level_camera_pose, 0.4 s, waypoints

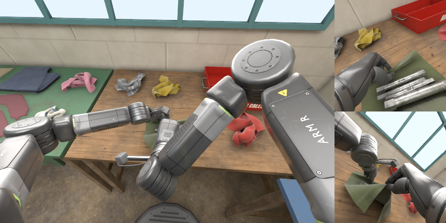R 2 433 285, 11 84 53, 17 -55 82, 0, tips 14 41 125, 21 51 126, 4 50 126, -13 47 121, -27 49 109. L 5 564 421, 42 90 -9, -19 -1 -98, 0, tips 16 -41 123, 16 -55 124, 7 -45 63, -10 -43 56, -22 -42 51. Base. Head 4 46. Camera 1378, 0 75 66, 100 0 0
R500608321511584553517445582000t500500500i500500500m500500500r500500500l500500500 L501641355542590491481499402000t500500500i500500500m500500500r500500500l500500500 B500500500 E500500

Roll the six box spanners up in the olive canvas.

Rt503526489i498486494m501491496 L501640355541591490481498402000t501483493i503516493m500501501
